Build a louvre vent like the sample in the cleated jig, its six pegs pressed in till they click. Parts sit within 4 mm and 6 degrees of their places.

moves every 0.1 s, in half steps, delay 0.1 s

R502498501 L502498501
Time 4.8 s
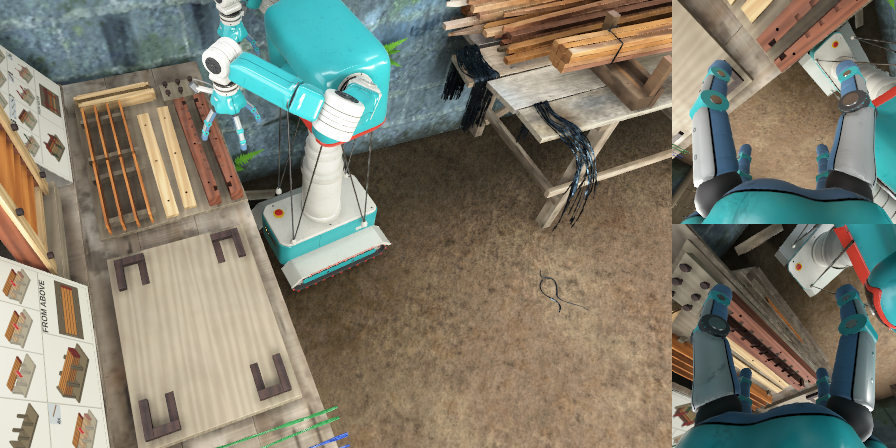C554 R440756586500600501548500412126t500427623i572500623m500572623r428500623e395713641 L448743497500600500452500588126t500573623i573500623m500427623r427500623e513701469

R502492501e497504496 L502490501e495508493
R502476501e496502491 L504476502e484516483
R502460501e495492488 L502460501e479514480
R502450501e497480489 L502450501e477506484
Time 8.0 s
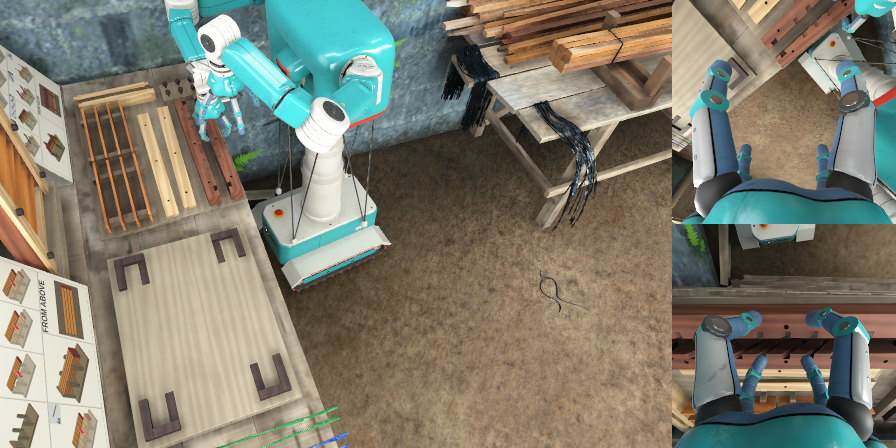C554 R424792545499600500462500408066t500460623i539500623m500539623r461500623e400732613 L448729497500600500452500588126t500573623i573500623m500427623r427500623e505705464

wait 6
R502494501
hold
hold
hold
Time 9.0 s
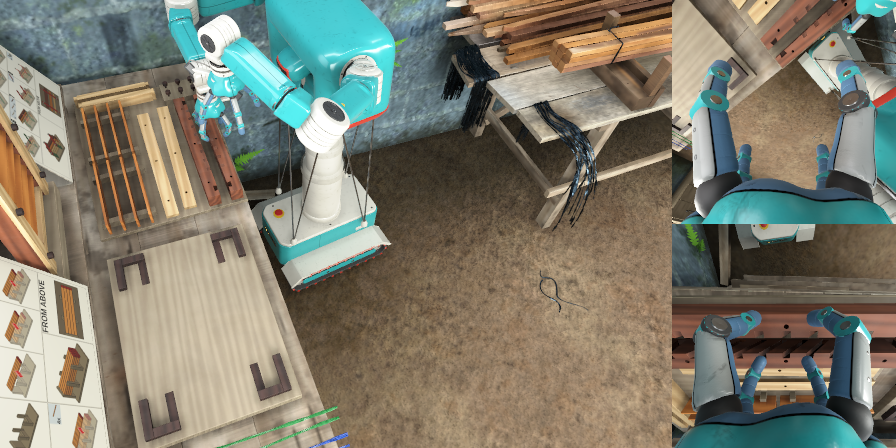C554 R424792545499600500462500408067t500460623i540500623m500540623r460500623e400732613 L448729497500600500452500588126t500573623i573500623m500427623r427500623e505705464

R503506499501500498500
R505516498
R505526498
R503530499
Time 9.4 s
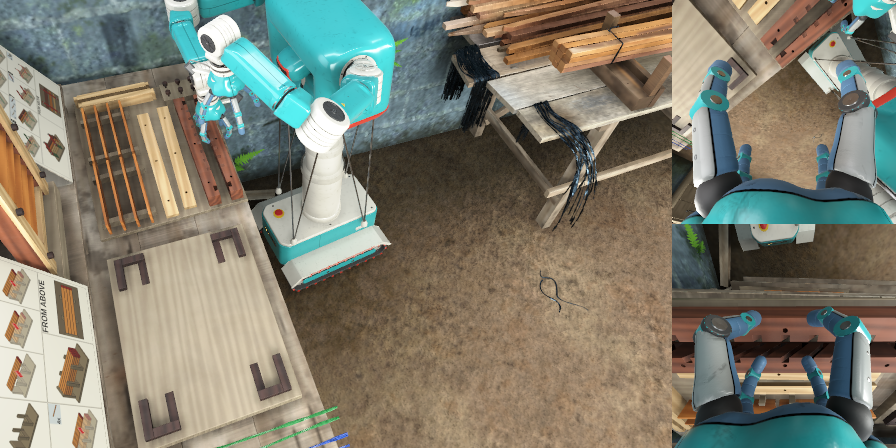C554 R425794545500600501462501408067t500460623i540500623m500540623r460500623e400733613 L448729497500600500452500588126t500573623i573500623m500427623r427500623e505705464

R503530499501500498500
R503528499
R502522501500500500500
R502514501
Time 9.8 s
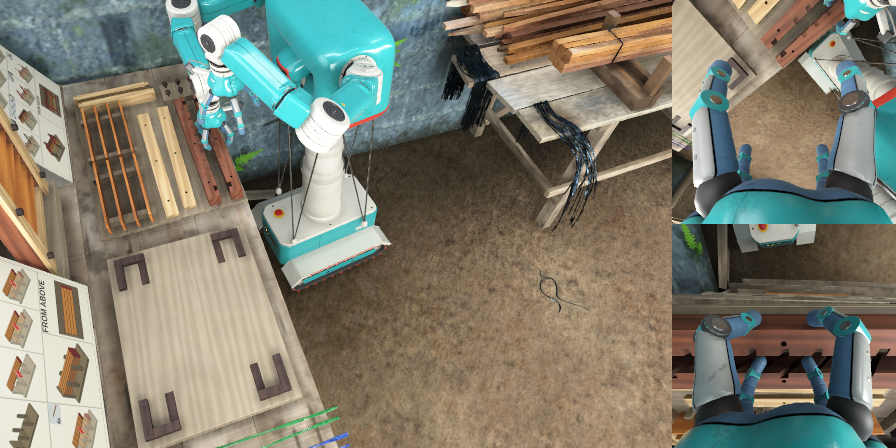C554 R425801545501600501462502408067t500460623i540500623m500540623r460500623e400738612 L448729497500600500452500588126t500573623i573500623m500427623r427500623e505705464

hold
R500500500
hold
hold
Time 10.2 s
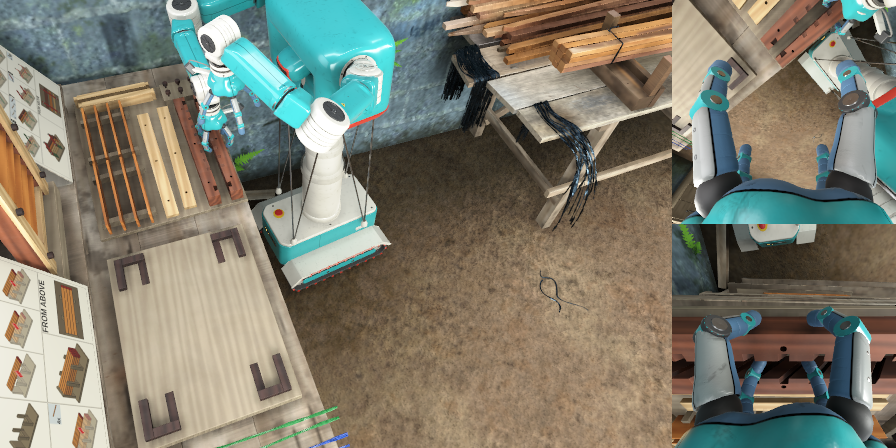C554 R425803545501600501462501408067t500460623i540500623m500540623r460500623e401739612 L448729497500600500452500588126t500573623i573500623m500427623r427500623e505705464

Rt500504500i496500500m500496500r504500500
Rt500505500i495500500m500495500r505500500
hold
Rt500504500i495500500m500495500r505500500
Rt500504500i495500500m500495500r505500500
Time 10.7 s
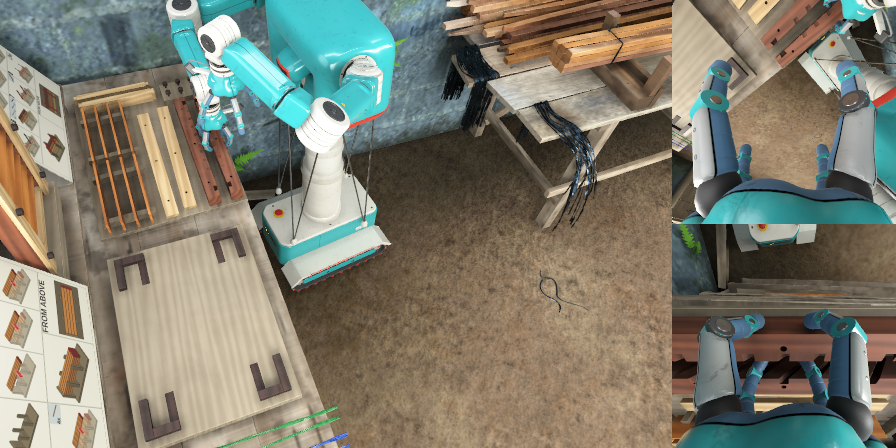C554 R425803545501600501462501408059t500464623i536500623m500536623r464500623e401739612 L448729497500600500452500588126t500573623i573500623m500427623r427500623e505705464

Rt500504500
Rt500499500i501500500m500496500r504500500
Rt500502499i496500499
Rt500509498i487500497m500488497r512500497
Rt500515496i478500493m500480493r520500493
Rt500517495i476500491m500478491r522500491
Rr522500491
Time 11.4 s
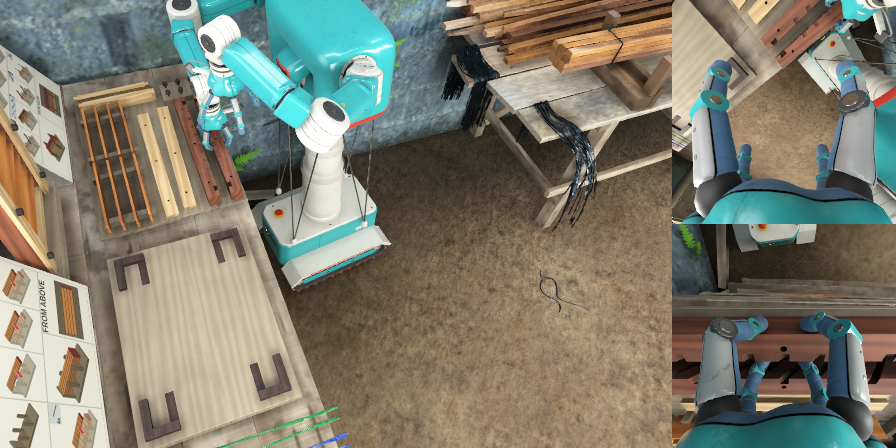C554 R425803545501600501462501408048t500469623i532500623m500530622r470500622e401739612 L448729497500600500452500588126t500573623i573500623m500427623r427500623e505705464

Rt500515495
Rr521500492
hold
R502494501
R502480501
R502462501
R502440501
R504422502
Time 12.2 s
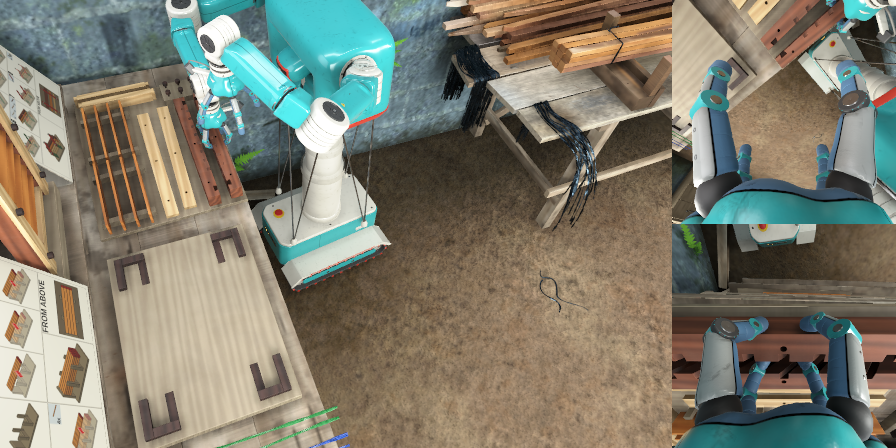C554 R425800545501600501462501408048t500469623i532500623m500530622r470500623e400737612 L448729497500600500452500588126t500573623i573500623m500427623r427500623e505705464

R504424502
R502434501
R502454501
R502470501
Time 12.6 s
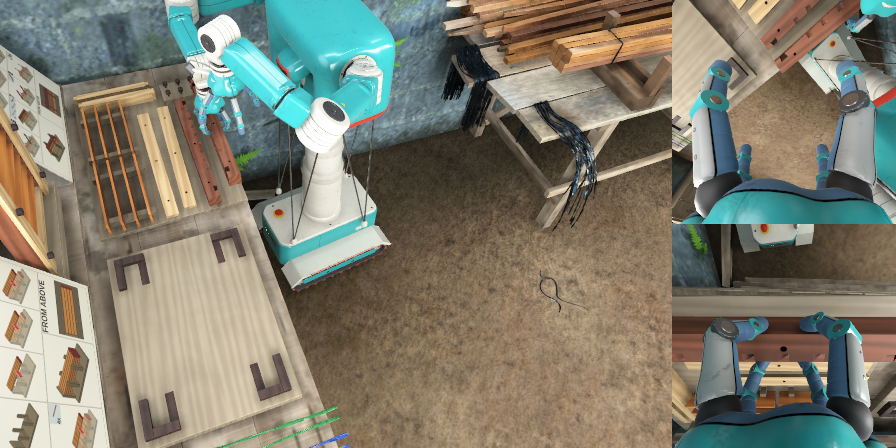C554 R425785545501600501462501408048t500469623i532500623m500530622r470500623e400730613 L448729497500600500452500588126t500573623i573500623m500427623r427500623e505705464

R502482501
hold
hold
hold
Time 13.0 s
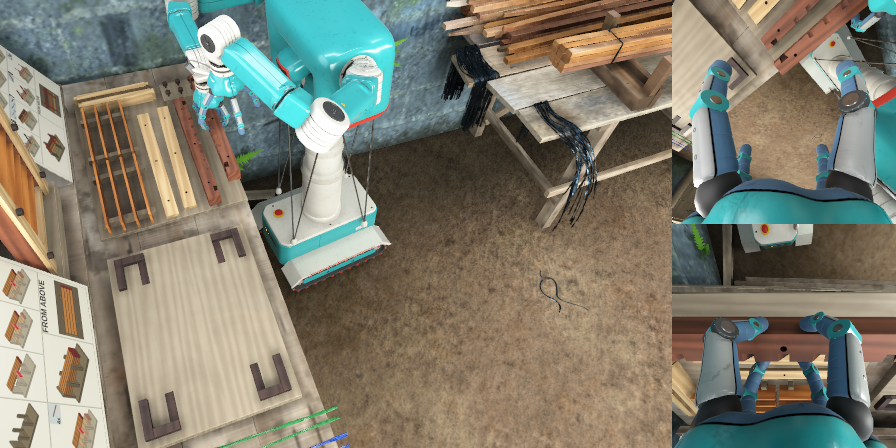C554 R425782545501600501462501408048t500469623i532500623m500530622r470500623e400728612 L448729497500600500452500588126t500573623i573500623m500427623r427500623e505705464

B497500497
B487500490
B473500478
R508492506 B459501467
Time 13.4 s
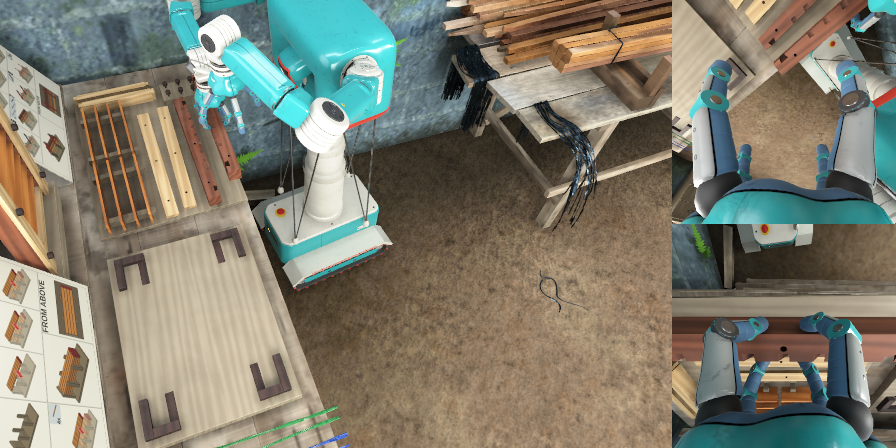C554 R427782547501600501460502408048t500469623i532500623m500530622r470500623e402728615 L449730499501600501453500588126t500573623i573500623m500427623r427500623e506705465

L508494506 B449500458
B444500453
R500496500 B440500445
Ri478499492r521499492 B441499443
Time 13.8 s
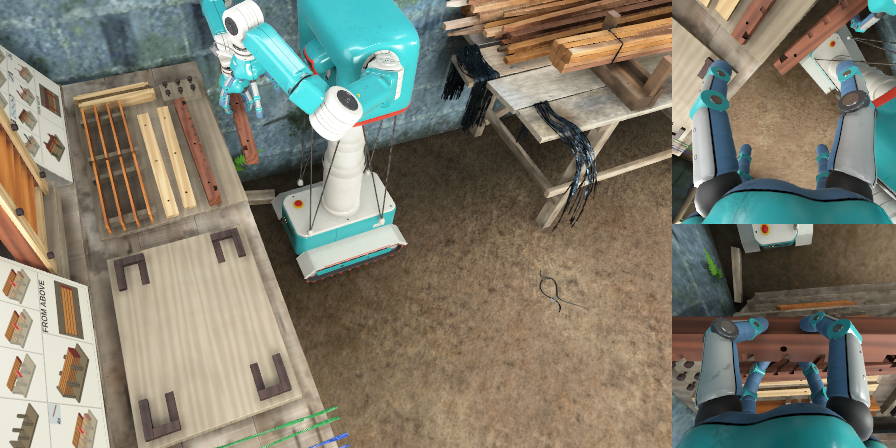C554 R443782565501600501451501413048t500468623i532500623m500530622r470500623e423728632 L461729515500600500462500593126t500573623i573500623m500427623r427500623e512705474

Ri478499492m501480493r521499492 B446498443
Ri478499492m501480493r521499492 L502496501 B455497446
Ri478499492m501480493r521499492 B467496450
Ri478499492m501479492r521499492 B481496460
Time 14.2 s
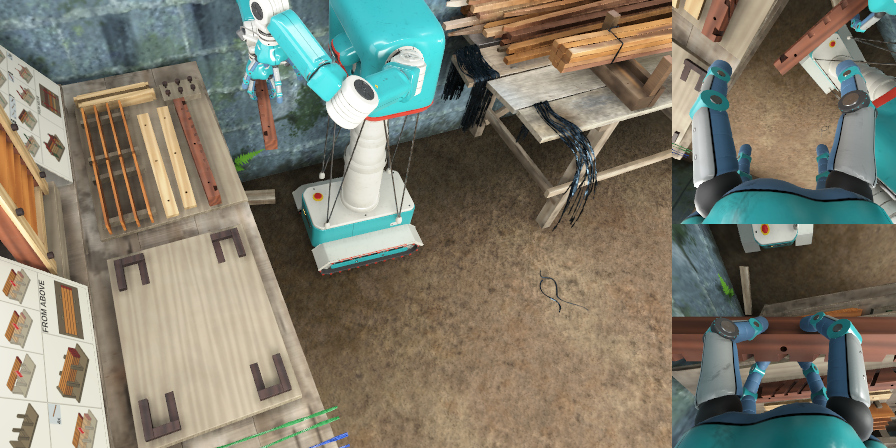C554 R460782580501600501444501417048t500469623i532500623m500530622r470500623e447728650 L473729529500600500471500596126t500573623i573500623m500427623r427500623e521705483

Ri478499492m501479492r521499492 B493495473
Ri478499492m501479492r521499492 L497500497 B500495490
R501496496i478498492m501479492r521498492 L501500496 B502494505
Ri478498492m501479492r521498492 B503494517
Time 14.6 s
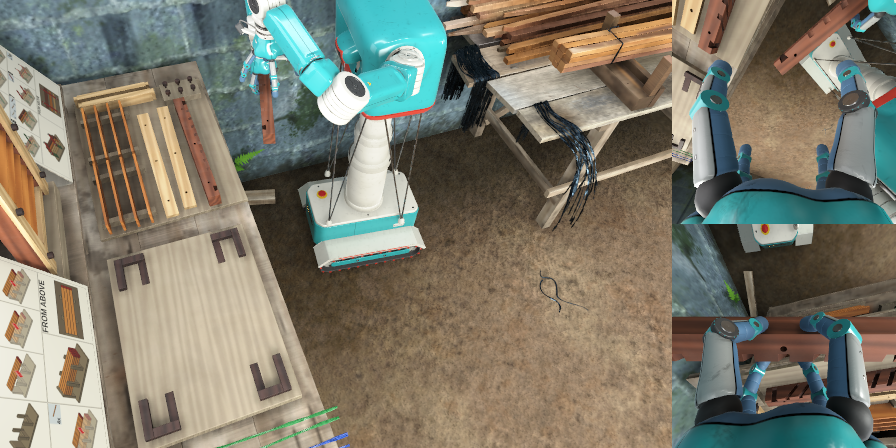C554 R460782585501600501439501421048t500469623i532500623m500530622r470500623e454728657 L470729533501600500476500597126t500573623i573500623m500427623r427500623e517705487

Ri478498492m501479492r521498492 B504494527
Ri478498492m501479492r521498492 L504496501 B505495536
Ri478498492m501479493r521498492 B505496542
Ri478498492m501479493r521498492 B506497546
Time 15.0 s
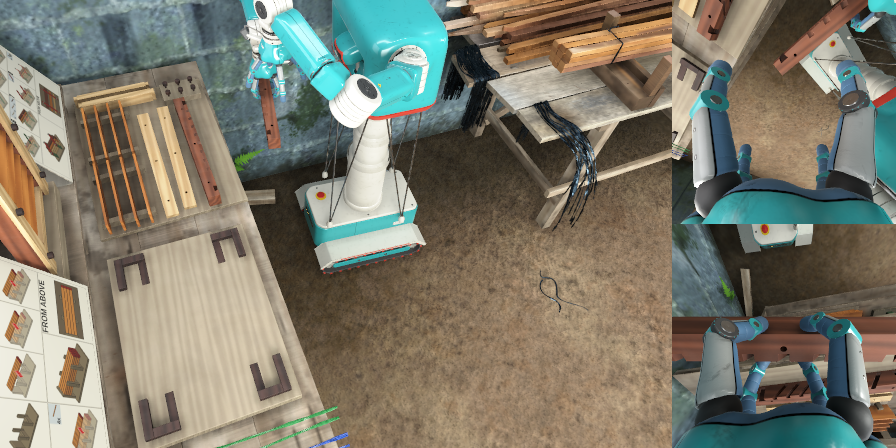C554 R462782579501600501445501416048t500469623i532500623m500530622r470500623e451728651 L475729528500600500469500595126t500573623i573500623m500427623r427500623e524705485

Ri478498492m501479492r521498492 B507499548
Ri478498492m501479492r521498492 L500498500 B508500553
R501496498i478498492m501479492r521498492 L501498498 B509502559
Ri478498492m501479492r521498492 B509504563
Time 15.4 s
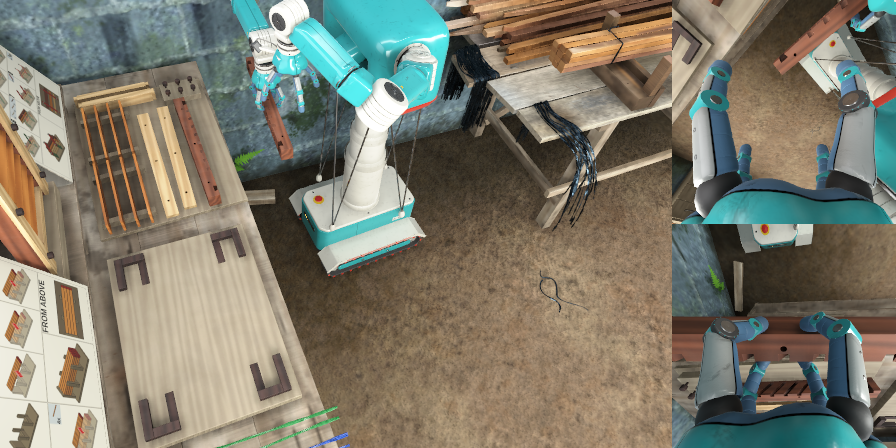C554 R465782566501600501458501409048t500469623i532500623m500530623r470500623e444728637 L486729518500600500456500590126t500573623i573500623m500427623r427500623e539705482

Ri478498492m501479492r521498492 B510506565
Ri478498492m501479492r521498492 B510509564
Ri478498492m501479492r521498492 B511512566
Ri478498492m501479492r521498492 L503498500 B511514564
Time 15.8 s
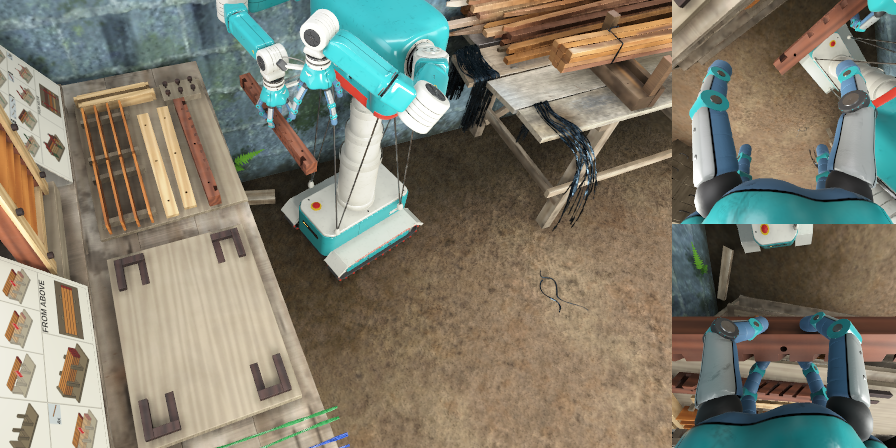C554 R473782548501600501479501402048t500469623i532500623m500530623r470500623e437728614 L504729505500600500437500578126t500573623i573500623m500427623r427500623e563705482

R503494500i478498492m501479492r521498492 B512517561
Ri478498492m502479492r521498492 B513520562
Ri478498492m502479492r521498492 B514523561
Ri478498492m502479492r521498492 B515526563
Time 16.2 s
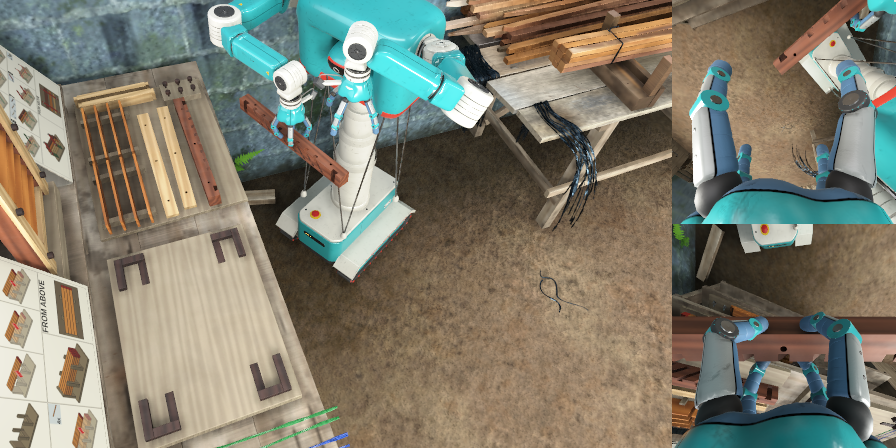C554 R486782530500600501503501400048t500468623i532500623m500530623r470500623e435728585 L526729496500600500420500560126t500573623i573500623m500427623r427500623e589705488

Ri478498492m502479492r521498492 L502498499 B515528563
R501496502i478498492m502479492r521498492 B515531564
Ri478498492m502479492r521498492 B515534563
Ri478498492m502479492r521498492 B516536562
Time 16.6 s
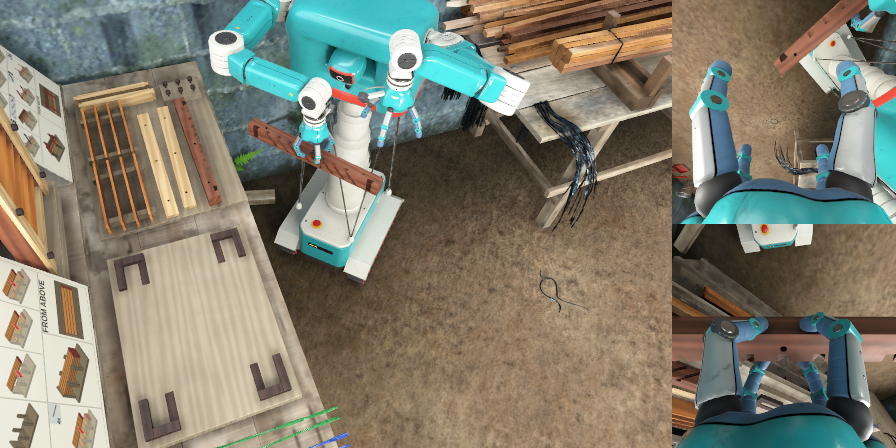C554 R503782514500600501528501404048t500469623i532500623m500530623r470500623e440728555 L551729491500600500408500538126t500573623i573500623m500427623r427500623e613705499

Ri478497492m502479492r521497492 B515539562
Ri478497492m502479492r521497492 B514541562
Ri478497492m502479492r521497492 B514544560
Ri478497492m502479492r521497492 B514547556
